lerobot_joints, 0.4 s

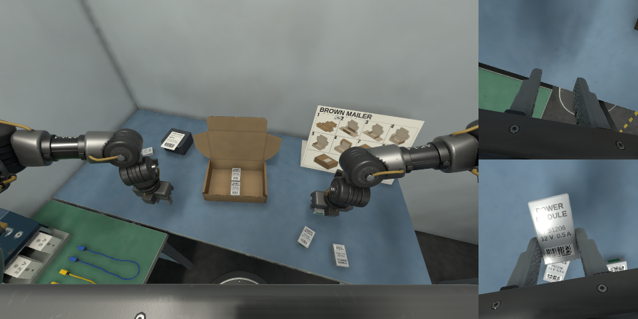R joints 83 44 -119 128 -65 -37 -3, 399 -294 120, 21 -3 -98, -13 -99 1, 41. L joints 79 43 -107 117 -71 -19 -26, 421 284 122, 3 0 -100, -14 -99 0, 40. Torso joints 862. Base. Head 0 52. Camera 128 1 751, 61 0 -79, 0 -100 0
{"right_j1.pos": 82.9, "right_j2.pos": 43.9, "right_j3.pos": -118.8, "right_j4.pos": 127.8, "right_j5.pos": -64.9, "right_j6.pos": -36.8, "right_j7.pos": -2.7, "right_grip.pos": 38, "left_j1.pos": 79.5, "left_j2.pos": 43.4, "left_j3.pos": -106.7, "left_j4.pos": 116.9, "left_j5.pos": -71.1, "left_j6.pos": -19.2, "left_j7.pos": -26.2, "left_grip.pos": 37, "t1.pos": 861.9, "forward.pos": 0.0, "left.pos": 0.0, "turn_left.pos": 0.0, "pan.pos": 0.1, "tilt.pos": 52.0}

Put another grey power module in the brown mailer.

{"right_j1.pos": 83.9, "right_j2.pos": 24.1, "right_j3.pos": -114.7, "right_j4.pos": 113.1, "right_j5.pos": -67.7, "right_j6.pos": -28.5, "right_j7.pos": 3.0, "right_grip.pos": 32, "left_j1.pos": 79.4, "left_j2.pos": 43.4, "left_j3.pos": -106.7, "left_j4.pos": 116.9, "left_j5.pos": -71.1, "left_j6.pos": -19.2, "left_j7.pos": -26.3, "left_grip.pos": 37, "t1.pos": 862.0, "forward.pos": -0.1, "left.pos": 0.0, "turn_left.pos": 0.0, "pan.pos": 0.1, "tilt.pos": 51.9}
